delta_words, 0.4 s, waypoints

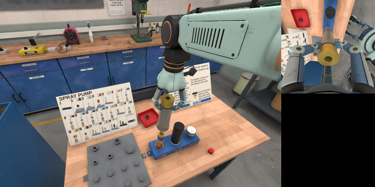R 98 325 343, 0 100 1, -5 1 -100, 40, tips 0 -28 146, 24 14 146, -24 14 146. Base. Camera 669, 0 62 78, 100 0 0

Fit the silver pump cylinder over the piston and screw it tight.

R down 57 near 1 tipaway 0 close 15t500531484i462477472m537478474 B500500500
